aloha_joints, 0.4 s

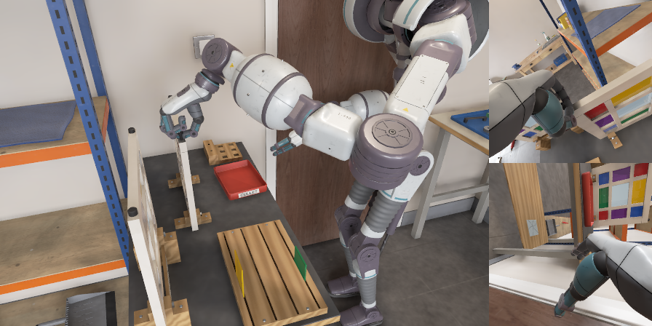R joints -39 6 -5 134 -28 -38 -25, 298 -270 -20, 37 -63 -69, 86 52 -1, 119, tips 21 -14 152, 30 130 154, 6 130 154. L joints 69 49 -58 110 41 -85 59, 716 213 311, 5 0 -100, -99 -13 -5, 0, tips 26 -50 133, 28 -63 134, 9 -56 78. Torso joints 568. Base. Camera 643 1110 774, -9 -85 -53, -99 13 -4
[1.200, 0.847, -1.011, 1.923, 0.723, -1.482, 1.025, 0.00, 0.026, -0.050, 0.133, 0.028, -0.063, 0.134, 0.009, -0.056, 0.078, -0.673, 0.109, -0.083, 2.340, -0.488, -0.659, -0.443, 1.00, 0.021, -0.014, 0.152, 0.030, 0.130, 0.154, 0.006, 0.130, 0.154, 0.568, 0.000, 0.000, 0.000]

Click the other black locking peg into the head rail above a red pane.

[1.195, 0.861, -1.023, 1.915, 0.721, -1.456, 1.029, 0.00, 0.029, -0.076, 0.116, 0.033, -0.040, 0.117, 0.009, -0.055, 0.079, -0.667, 0.106, -0.086, 2.343, -0.492, -0.665, -0.447, 1.00, 0.021, -0.014, 0.152, 0.030, 0.130, 0.154, 0.006, 0.130, 0.155, 0.568, 0.000, 0.000, 0.000]
